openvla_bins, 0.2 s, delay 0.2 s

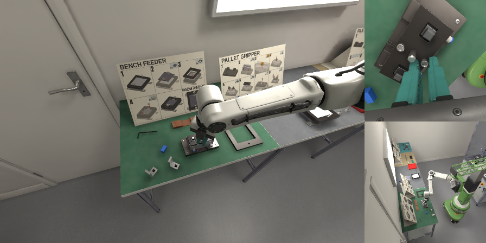R 82 82 576, 0 64 77, 89 35 -29, 14. Base. Head -22 50. Camera 568, 0 -64 -77

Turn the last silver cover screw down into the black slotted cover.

131 128 129 128 71 59 39 128 128 128 128 128
